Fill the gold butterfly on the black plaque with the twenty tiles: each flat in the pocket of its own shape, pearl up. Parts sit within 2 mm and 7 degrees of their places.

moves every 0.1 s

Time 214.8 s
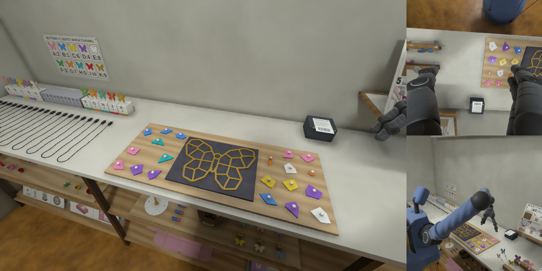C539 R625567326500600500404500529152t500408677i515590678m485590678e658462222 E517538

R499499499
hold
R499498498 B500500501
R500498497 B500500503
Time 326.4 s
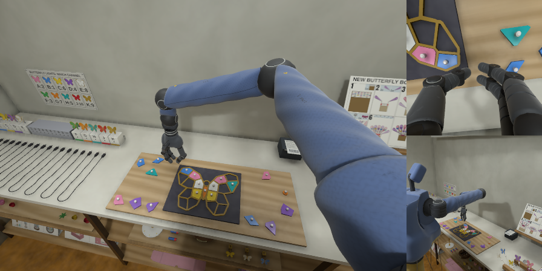C540 R459681420500600500408500539013t500482676i515517678m485516678e557556385 E483538

R460498518501495500500e452503500
R459498518501495500500e450503497
R461499518501495500500e450502495
R466500516501496500500e455504494
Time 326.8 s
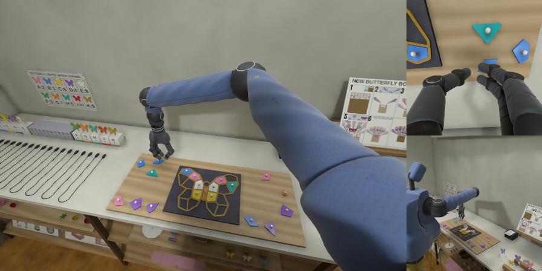C540 R442683429501600499405501531013t500482676i515517678m485517678e536558384 E483538

R473498513501497500500e466505494
R484498506501498500500
R493497502
R498496501501499501500
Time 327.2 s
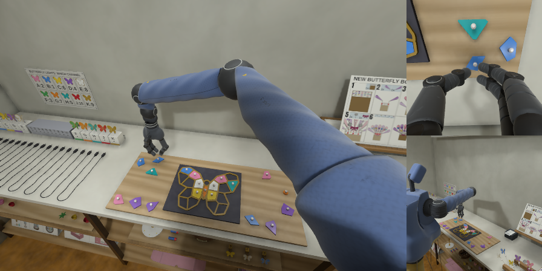C540 R436679432500600500404501529013t500482676i515517678m485517678e526556382 E483538

hold
R499500498501500500500
hold
hold
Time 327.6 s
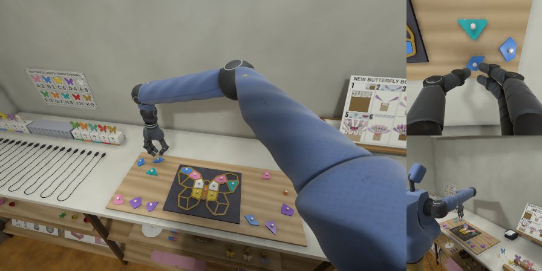C540 R436680432500600501404500529013t500482676i515517678m485517678e526556382 E483538

hold
R500502499
R499507499
R499512499
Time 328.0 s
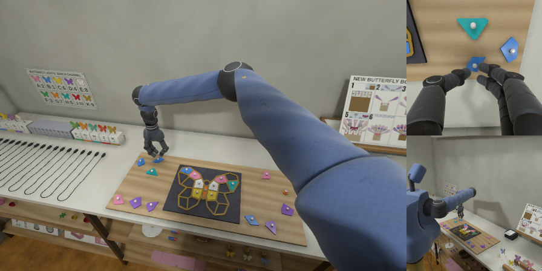C540 R436682432500600500404500529013t500482676i515517678m485517678e526557382 E483538

R499515500
R499514499
R499510498
R500505498
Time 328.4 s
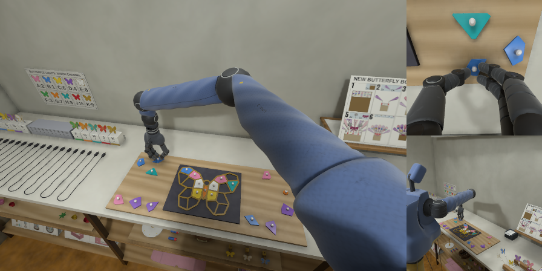C540 R436688432500600500404500529013t500482676i515517678m485517678e525562382 E483538

R500502499
hold
hold
hold
Rt500504500i500495500m500495500
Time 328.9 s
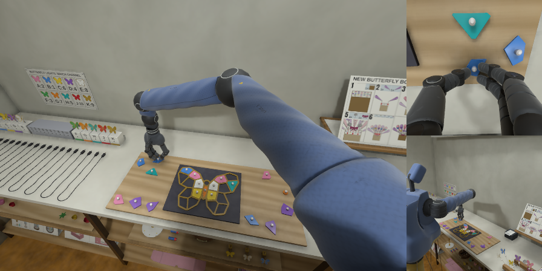C540 R436688433500600500404500529012t500482676i515517678m485517678e524562382 E483538

hold
Rt500504500m500494499
Rt500504500i500495500m500494499
Rt500499500i500499500m500499500
Rt500502499i500499499m500497499
hold
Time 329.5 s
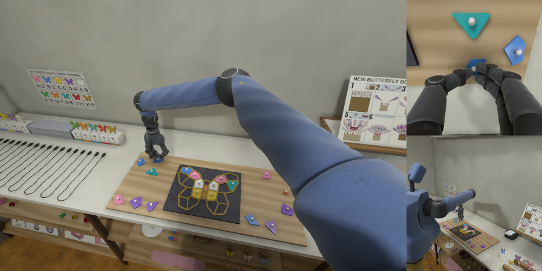C540 R436688433500600501404500529005t500485676i515512678m485512678e524562382 E483538

R500500498m500498499
R500499498
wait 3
R500497498
R500493498
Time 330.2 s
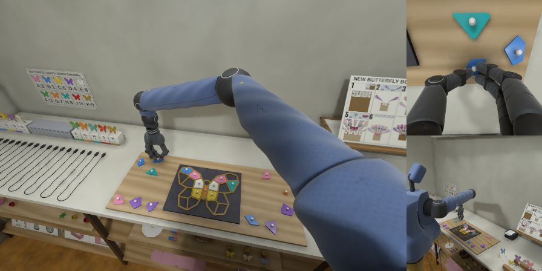C540 R436688432500600501404500529004t500485676i515513678m485511678e525562382 E483538

R501486498
R502478497i500498500
R508478490500499500500
R518484481
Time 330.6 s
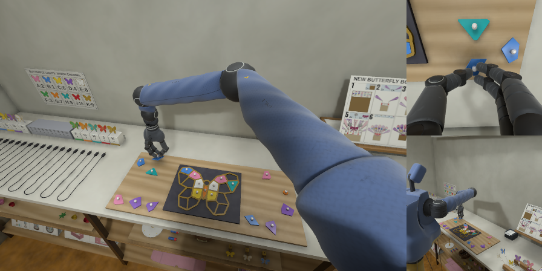C540 R438681430500600501404500528004t500486676i515513678m485510678e529557383 E483538

R528490474499498500500i500497499m500499500
R533495469499497500500
R536499467499496500500e539493503
R536500466499496499500e538492501
